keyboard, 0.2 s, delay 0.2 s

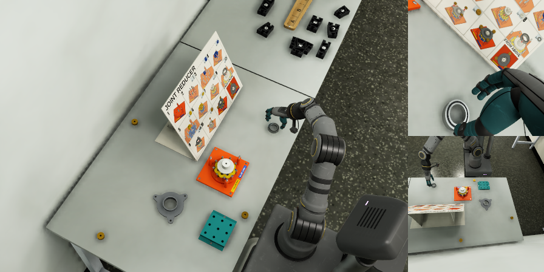R 356 1549 977, 0 100 0, -79 0 61, 51, tips 12 8 105, 17 71 106, 4 71 105. Base. Camera 1598, 4 86 51, 100 -4 0

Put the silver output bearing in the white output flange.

> f7 z7
